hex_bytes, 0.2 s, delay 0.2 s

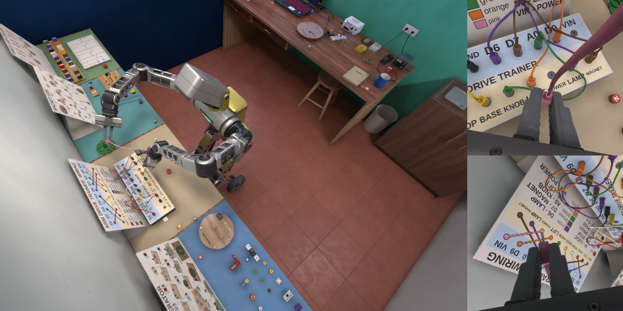R -564 966 578, -19 69 -69, 91 39 14, 11. L -405 1105 514, -59 81 -6, -7 3 100, 11. Base. Camera 1245, 7 88 47, 100 -8 0

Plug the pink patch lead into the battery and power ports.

9A4891A2C7AF7DCA19FFF8438738FC8C68936D8FFF800800800
